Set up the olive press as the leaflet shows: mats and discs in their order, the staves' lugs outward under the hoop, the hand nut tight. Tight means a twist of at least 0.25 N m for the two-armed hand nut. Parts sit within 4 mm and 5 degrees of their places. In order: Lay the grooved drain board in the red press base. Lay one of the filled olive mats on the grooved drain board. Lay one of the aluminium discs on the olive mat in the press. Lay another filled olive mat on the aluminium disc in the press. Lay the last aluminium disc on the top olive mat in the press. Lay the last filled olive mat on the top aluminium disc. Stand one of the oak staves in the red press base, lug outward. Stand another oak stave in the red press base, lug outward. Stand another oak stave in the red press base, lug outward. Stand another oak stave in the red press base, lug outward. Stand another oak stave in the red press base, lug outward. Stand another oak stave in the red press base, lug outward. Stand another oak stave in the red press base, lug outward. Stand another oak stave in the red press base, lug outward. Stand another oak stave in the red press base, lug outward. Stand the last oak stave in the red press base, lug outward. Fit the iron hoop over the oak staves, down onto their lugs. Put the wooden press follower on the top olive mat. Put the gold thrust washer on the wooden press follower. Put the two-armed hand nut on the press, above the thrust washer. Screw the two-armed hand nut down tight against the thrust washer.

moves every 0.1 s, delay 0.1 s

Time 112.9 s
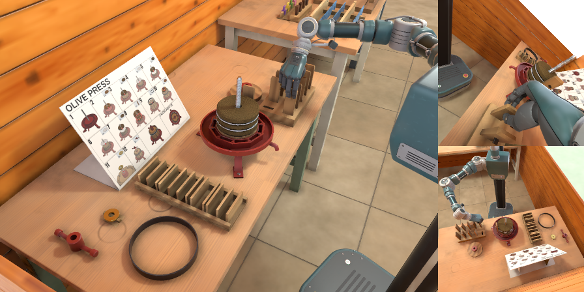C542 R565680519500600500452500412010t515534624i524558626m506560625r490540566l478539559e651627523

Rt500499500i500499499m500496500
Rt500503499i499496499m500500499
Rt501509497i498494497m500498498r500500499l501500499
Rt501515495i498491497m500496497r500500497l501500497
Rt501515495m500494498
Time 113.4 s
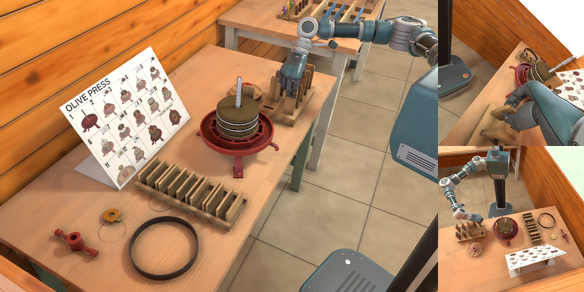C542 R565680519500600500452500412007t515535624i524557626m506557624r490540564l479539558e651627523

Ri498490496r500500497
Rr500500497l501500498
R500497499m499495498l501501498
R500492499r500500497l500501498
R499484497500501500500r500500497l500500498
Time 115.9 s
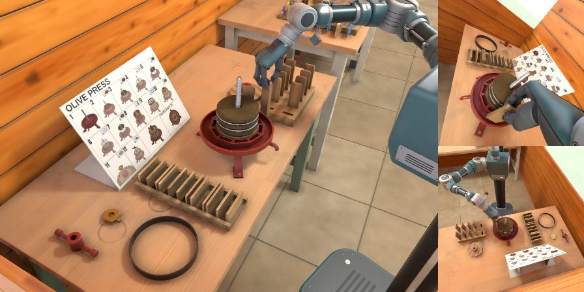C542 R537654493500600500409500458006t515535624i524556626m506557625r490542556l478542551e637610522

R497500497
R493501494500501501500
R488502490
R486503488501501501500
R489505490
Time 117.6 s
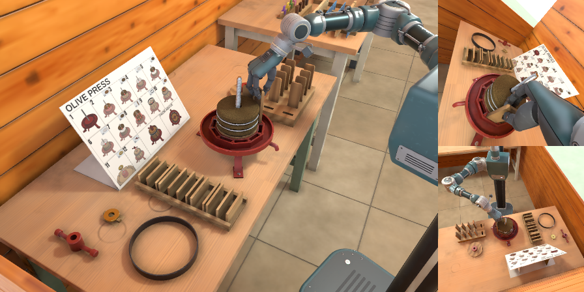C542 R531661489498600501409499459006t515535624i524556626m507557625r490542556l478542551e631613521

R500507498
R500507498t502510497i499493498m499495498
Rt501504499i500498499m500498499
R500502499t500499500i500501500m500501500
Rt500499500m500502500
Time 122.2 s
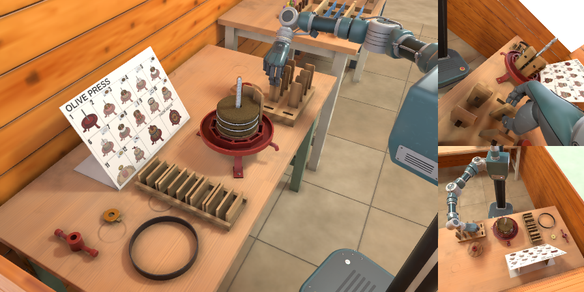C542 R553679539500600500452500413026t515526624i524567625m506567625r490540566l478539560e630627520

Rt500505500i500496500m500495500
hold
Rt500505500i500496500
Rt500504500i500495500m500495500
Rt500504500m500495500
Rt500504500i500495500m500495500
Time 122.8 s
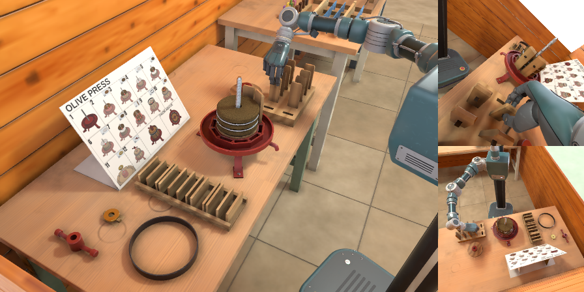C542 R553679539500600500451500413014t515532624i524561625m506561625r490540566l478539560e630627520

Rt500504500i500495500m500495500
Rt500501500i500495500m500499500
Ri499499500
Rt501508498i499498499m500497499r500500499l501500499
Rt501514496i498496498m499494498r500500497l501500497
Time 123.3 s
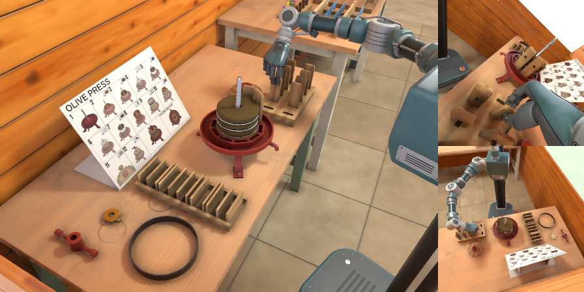C542 R553679539500600500451500413008t515534625i524557626m507558626r490540566l479539560e630627520

Rt502516495i499494498m499493497
Rr500500497l501500497
R500497498t501515495i499492497m500492496r500500497l501500497
R500491498
R500484497r500500497l500500498
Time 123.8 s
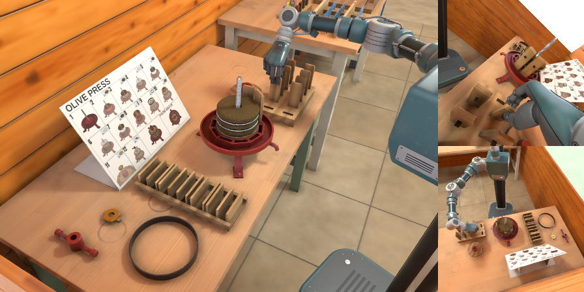C542 R553678539500600500451500413006t515536624i524557625m507557625r490540561l480539555e630627520

R500478493500503500500r500500497l500500498
R499476488500506500500e512487504
R498478482500510500500r500501498l500501498e517490505
R496483477500513500500e518494505
R496488474500514500500
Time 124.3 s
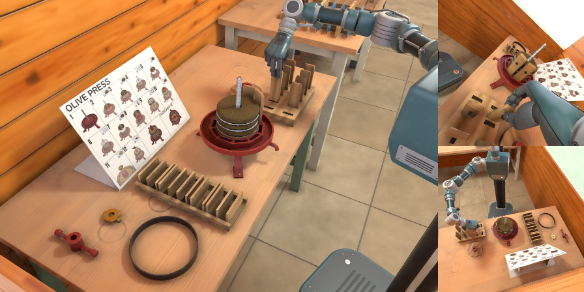C542 R551667531500600500438500421006t515536624i524556625m507557625r491540558l479540552e637622522

R496490473500515500500r499501499l500501499
R496490472500516500500
R496490471500516500500
R496490471500515501500t502515495r500501499l500501499
R496490472500515501500
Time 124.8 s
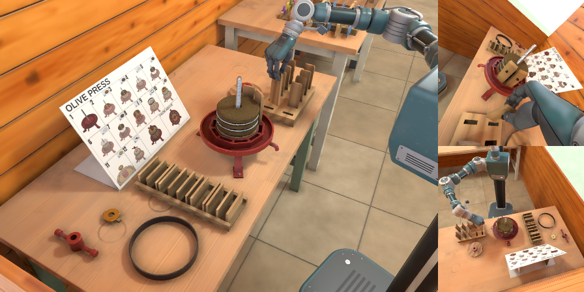C542 R549662519500600500421500439006t515536624i524556625m507557625r490541557l478541551e646619524

R496490472500515500500e510489501
R496490472500515500500r500502499
R496490472500516500500
R496490472500516500500
R495490472500515501500
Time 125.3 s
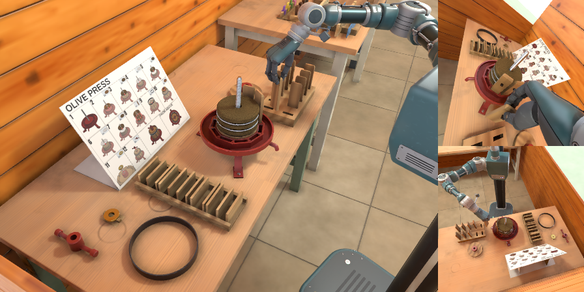C542 R547658505500600500407500464006t515535625i524556625m507557625r490543555l478542551e649613524

R495491471500515501500
R495492471500516500500e495485499
R495493471500516500500e491484498
R494493471500515500500
R493495471500515500500
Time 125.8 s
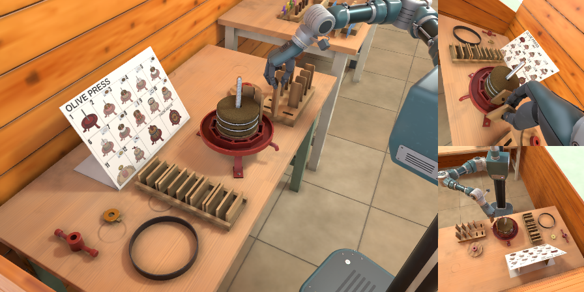C542 R544654490500600500400500490006t515535625i524556625m507557625r490543555l478542551e645606523

R492496472500516500500
R492499473500515500500
R491500476500514500500
R492501481500511500500
R494501487500507500500e485495495
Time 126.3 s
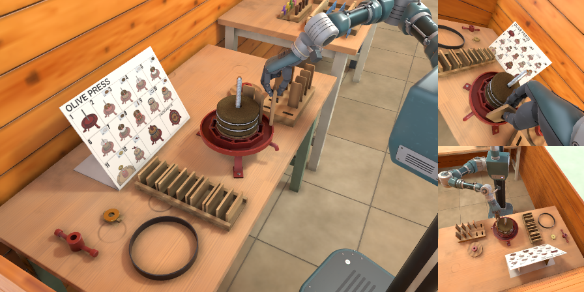C542 R539654478500600500401500517006t515535625i524556625m507557625r490543555l478542551e633602520

R497501492500504500500
hold
hold
hold
R496500499
R491501498
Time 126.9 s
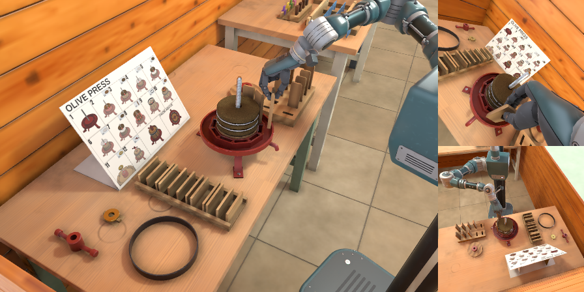C542 R539654477500600500402500519006t515535625i524556625m507557625r490543555l478542551e631601520

R485503498500501499500
R483505498
R486506498i499494498
R492507498
R497508498
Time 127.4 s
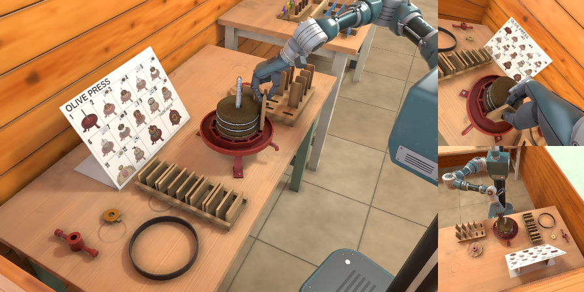C542 R532656476501600500402501520006t515536624i524557625m507557625r490543555l478542551e625603518

R499509499
R500508499
R500506499
hold
hold
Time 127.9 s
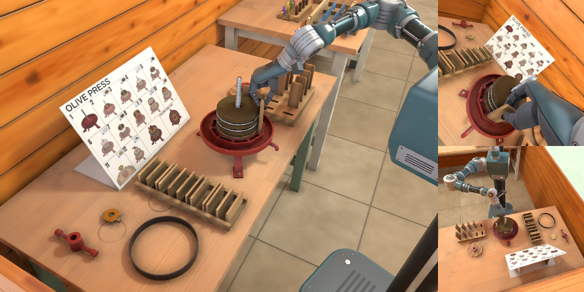C542 R531660477501600500402501520006t515536624i524557625m507557625r490543555l478542551e624605518

hold
R500502499
R500506499
R500508498
R500507498t501511496i499495498m499494497
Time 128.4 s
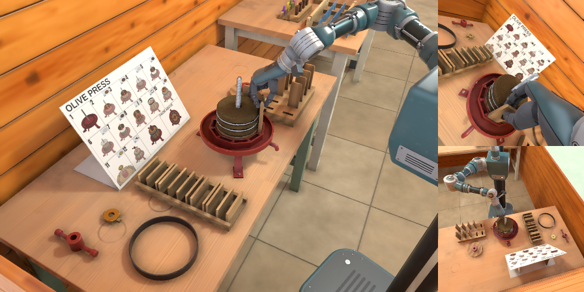C542 R531663477500600500402500520006t515536624i524557625m507557625r490543555l478542551e624606518

Rt500504499i500498499m500498499
Rt500499500i500501500m500501500
Rt500499500i500502500
Rt500498500i500502500m500502500
Rt500498500i500503500m500503500
Rt500495500i500506500m500506500r500499501l500499501
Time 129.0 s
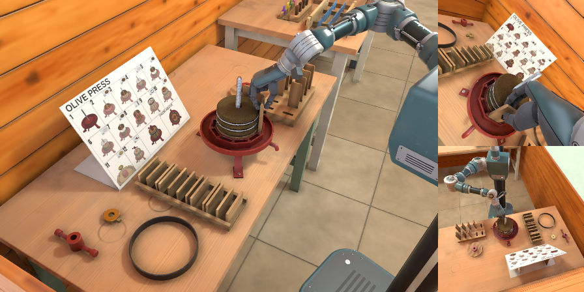C542 R531663477500600500402501520011t515533625i525559625m507559625r490543555l478542551e624607518

Ri499506500m500506500r500499502
Rr500498506l500499504
Rr500499504
R500499499m499501500r500498507l501499506
R500494499r500499505
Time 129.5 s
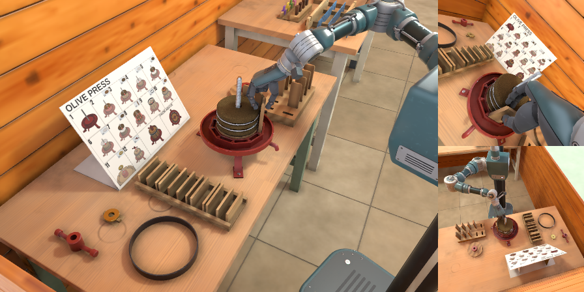C542 R531663477500600500402501520022t515529625i524565625m507565625r490541561l478540555e624607518

R501488499t500498500i500502500m500502500r500499505l501499504e503490500
R503480502500498500500m500502500
R505476506500495500500
R509477512500492500500
R513482517500489500500
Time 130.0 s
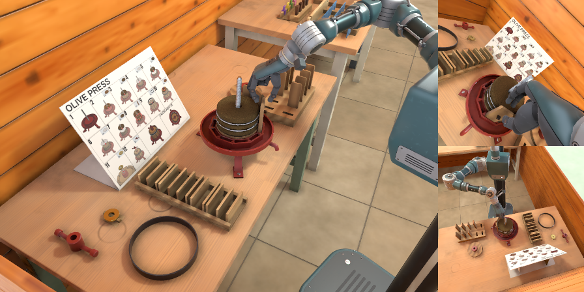C542 R533655479500600500401500515025t515527625i524567625m506567625r490540566l479539559e629602519

R516490520500486500500
R516496521500485500500
R517501521500485500500
R516504521500484500500
R516506522500484500500
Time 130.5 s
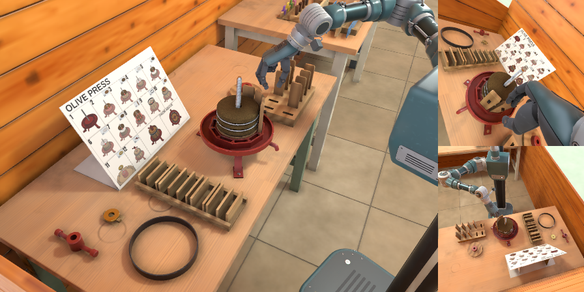C542 R541651490500600500401500490026t515527625i524567625m506567625r490540566l479539559e643606523

R516508522500485500500e520511503
R517508521500485500500e518509502
R517509521500484499500
R516510521500484500500
R515511521500485500500
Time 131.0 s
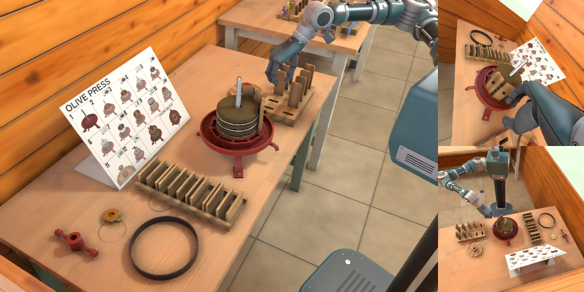C542 R550656502500600499407500462026t515527625i524567625m506567626r490540566l479539559e653612524

R516510521500485500500
R516509521500484500500
R516509521501484500500
R516509521501485500500
R515508521500485500500
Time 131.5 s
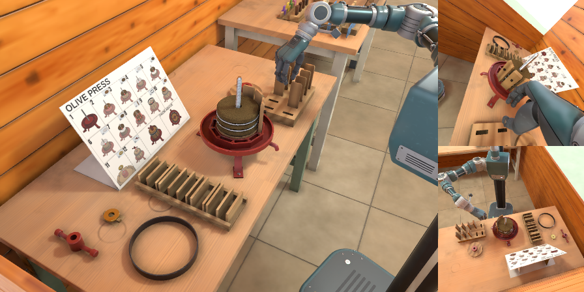C542 R559661514500600500423500436026t515527625i524567625m506567626r490540566l479539559e656618524

R516509521500484499500e498504500
R516509521500484499500
R515509520500485500500
R514510518500486500500
R512509516501488500500
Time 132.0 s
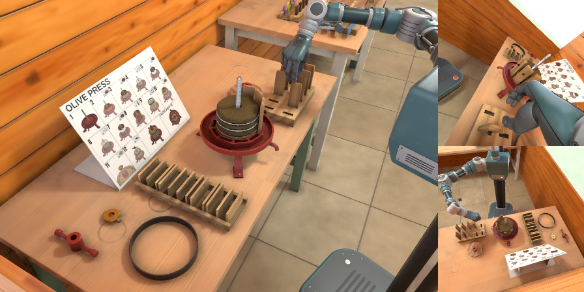C542 R567666525500600499441499419026t515527625i524567625m506567626r490540566l479539559e655621524

R509507511501491499500
R506505506500495499500
R502502502500498500500
R501500500501499500500
R500499499
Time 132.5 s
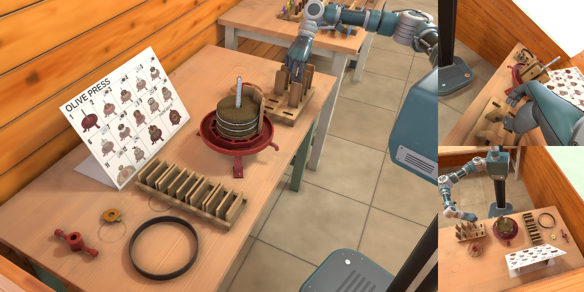C542 R570669529500600499451499413026t515527625i524567625m506567626r490540566l479539559e654622524

hold
hold
hold
R500502499
R500505499
R499510499
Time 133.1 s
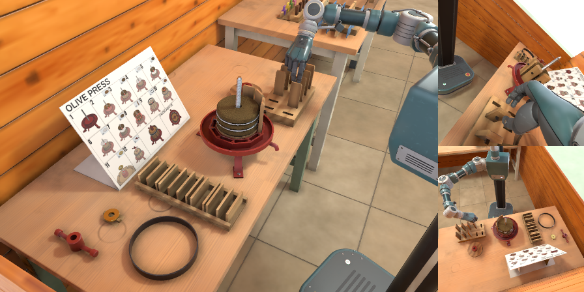C542 R570670530500600500451500413026t515527625i524567625m506567626r490540566l479539559e654623524

R499514499
R500517498500499500500
R500517498e499505499
R500513498
R500508498
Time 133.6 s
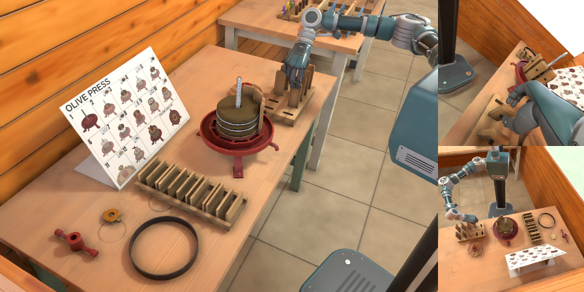C542 R570677530500600500452500412026t515527625i524567625m506567626r490540566l479539559e653625523

R500504498
R500501499
hold
Rt500506500i500495500m500495500
hold
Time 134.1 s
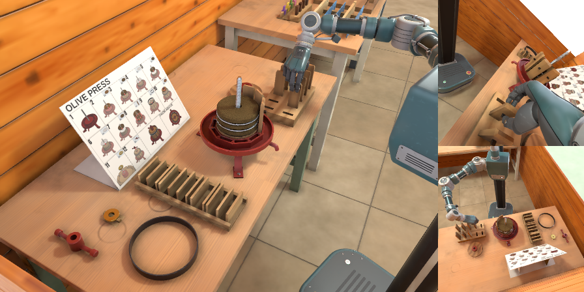C542 R570679530500600500452500412021t515529625i524565625m506565626r490540566l479539559e653626523

Rt500506500i500495500m500494500
Rt500506500i500495500m500494500
Rt500505500i500495500m500494500
Rt500505500i500495500m500494500
Rt500501500i500495500m500499500
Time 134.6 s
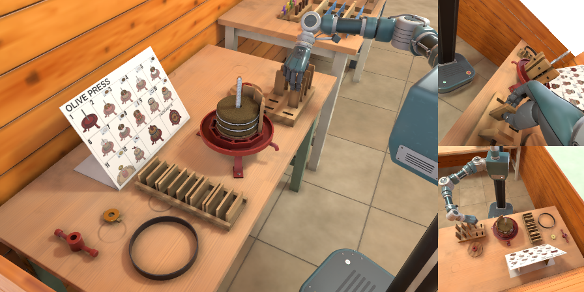C542 R570679530500600500452500412009t515535625i524559626m506558626r490540566l479539559e653626523

Rt501504499i500499500m500498499
Rt501511496i499497498m500496497r500500498l500500499
Rt502516494i499495497m500493496r500500497l500500497
Rt501516494i498493497m499492496l501500497
Rr500500497
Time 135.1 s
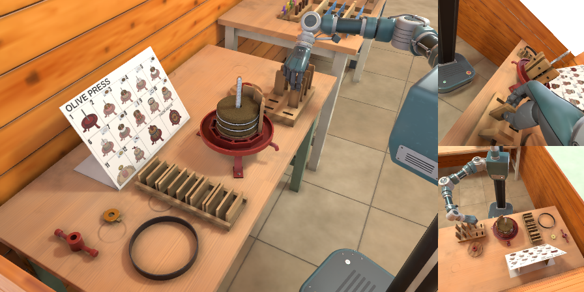C542 R570679530500600500452500412006t515537624i524558625m506558625r490540563l479539557e653626523

Rt501514495r500500497l501501498
Rl500500498
Rr500500497l500500498
R500496499r500500497l500500498
R500491499
R499484497500502500500
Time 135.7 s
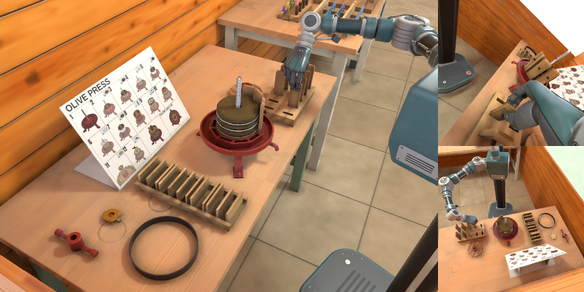C542 R570678530500600500452500412006t515537624i523558625m506558625r491540559l479539553e653625523

R498479493500504500500r500501498l500501498
R496477489500507500500
R493479484500511500500
R491484480500515500500r499501499l500501499e511492500
R489488477500517500500e511491500
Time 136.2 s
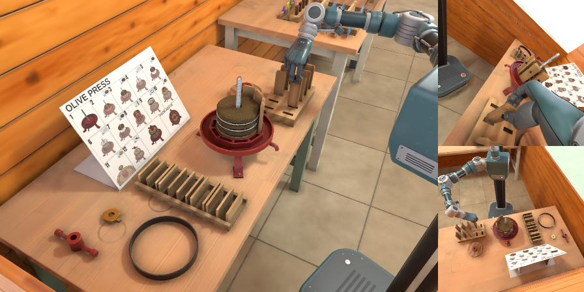C542 R567668524500600500438500421006t515537624i523558625m506558625r490541557l479541551e657621524

R488491476500518500500
R488492475500518500500r500502499l500501500
R489492475501518500500
R489492475501518500500
R489492475500519501500
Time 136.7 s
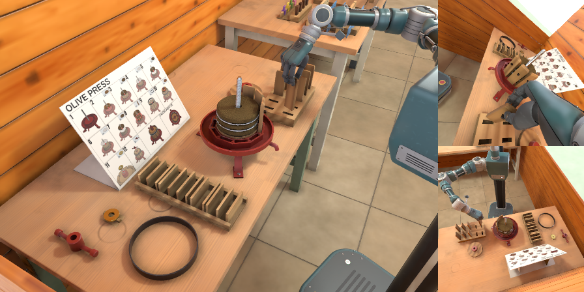C542 R562664513501600500418501442006t515537624i523558625m506558625r490543556l478542551e660618524

R489492475500519501500
R489491475500518500500
R489491474500518500500e493486500
R488491475500519500500e491485500
R488492475500519500500e488487500
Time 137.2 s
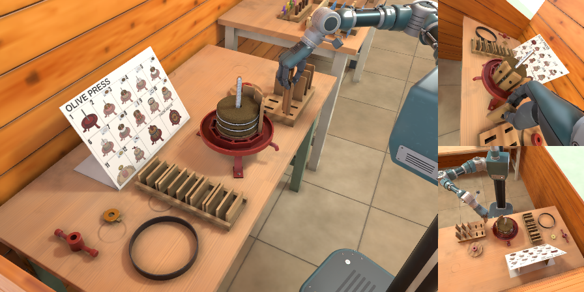C542 R555660500500600500403500476006t515537624i523558625m506558625r490543556l478542551e658611524

R488493475500518500500e483488499
R489493475500518501500
R489492475500519501500
R488492474500519500500
R487493474500518500500t500514495m500493497
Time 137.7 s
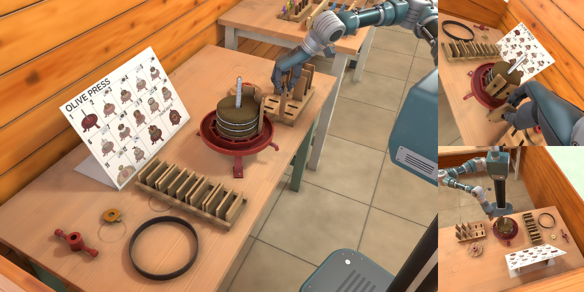C542 R549656489500600500400500506006t515537624i523558625m506558625r490543556l478542551e647606523

R487494475500518500500
R488494475500519500500
R488495474500519500500
R487496474500518500500e462488487
R487497475501518500500
